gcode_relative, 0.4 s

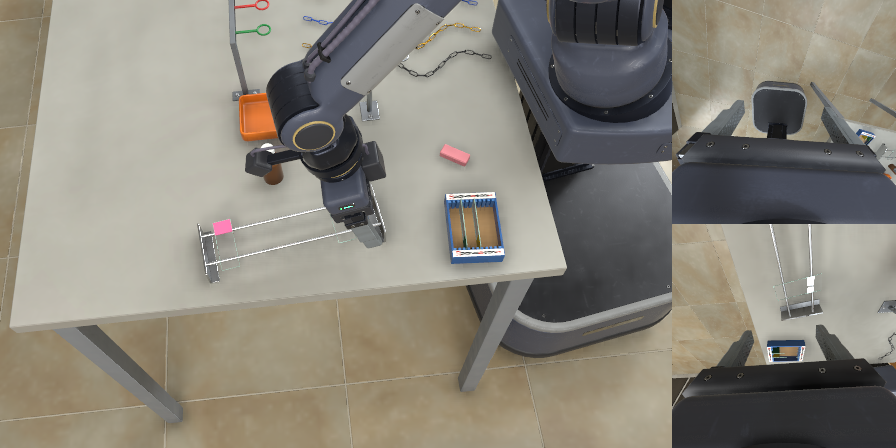R 162 -525 103, 4 27 -96, -99 15 0, 88. L 446 -10 267, 0 0 -100, 0 -100 0, 110. Camera 575 -643 867, -46 9 -88, 26 96 -4

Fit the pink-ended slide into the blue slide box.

T1 G91 G1 X-18.9 Y-96.1 Z1.0 A-16.6 B2.4 C3.2 S88.4
